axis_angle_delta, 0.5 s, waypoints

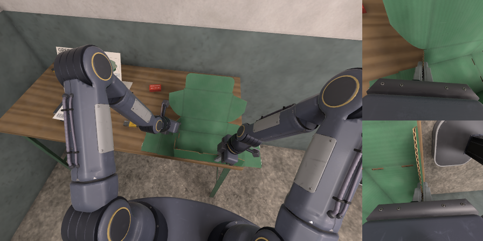R 391 -87 850, -2 34 -94, -100 -2 2, 3. L 528 123 867, 58 -31 -75, -32 -94 14, 3. Base. Head 10 54. Camera 44 13 1582, 58 10 -81, 17 -98 0

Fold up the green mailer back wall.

right position: 2.2 0.0 -0.4; rotation: -0.08 -0.97 -0.23 1.5; gripper: 0.0
left position: -0.3 -1.5 -1.2; rotation: 0.15 -0.71 0.69 28.1; gripper: 0.0
base: 0.0 0.0 0.0
